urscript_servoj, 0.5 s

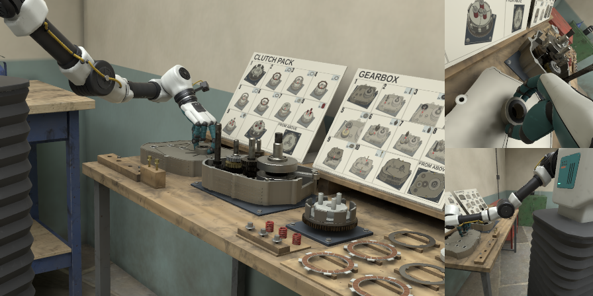R joints 42 9 41 -31 -91 101, 530 -439 63, -2 -3 -100, -27 -96 3, 46, tips 15 14 125, 24 75 125, 6 75 126, -10 43 56, -22 42 51. Torso joints 453. Base. Camera -1209 -1370 534, 87 44 -23, 46 -89 3
servoj([0.7367, 0.1654, 0.7133, -0.5476, -1.5811, 1.7580])
rq_move(133)
set_thumb([0.015, 0.014, 0.125])
set_index([0.024, 0.075, 0.125])
set_middle([0.006, 0.075, 0.126])
set_ring([-0.010, 0.043, 0.056])
set_little([-0.022, 0.042, 0.051])
set_torso([0.453])
set_base([0.000, 0.000, 0.0000])

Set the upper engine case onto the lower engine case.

servoj([0.7178, 0.0738, 0.8131, -0.9296, -1.7002, 1.7713])
rq_move(173)
set_thumb([0.018, 0.047, 0.116])
set_index([0.022, 0.058, 0.121])
set_middle([0.006, 0.060, 0.121])
set_little([-0.021, 0.041, 0.052])
set_base([0.000, 0.000, -0.0006])
